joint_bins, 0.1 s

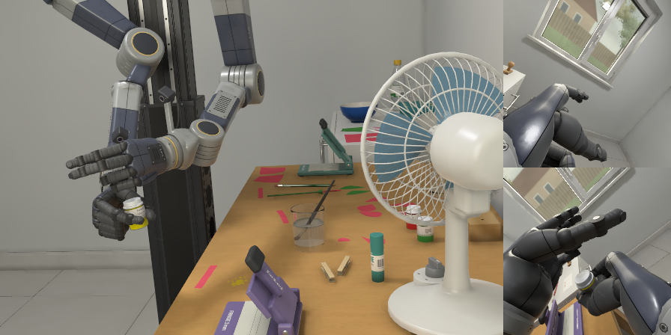R joints -87 43 127 51 97 -44 -83, 482 109 159, 53 82 -21, 84 -54 0, 4, tips 18 31 123, 17 53 123, 6 47 61, -11 43 56, -22 42 50. L joints -14 -5 8 77 117 -33 -50, 494 23 252, 31 -93 -21, -94 -26 -24, 96, tips 15 9 124, 23 -102 126, 6 -104 125, -10 -40 66, -21 -39 60. Torso joints 757. Camera 1439 460 462, -96 -16 -22, -15 99 -8

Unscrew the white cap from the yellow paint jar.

128 128 128 128 128 128 128 0 128 128 128 128 128 128 128 128 128 128 128 128 128 128 128 130 131 133 128 114 118 130 190 128 129 128 128 128 128 128 129 128 128 128 128 128 128 128 128
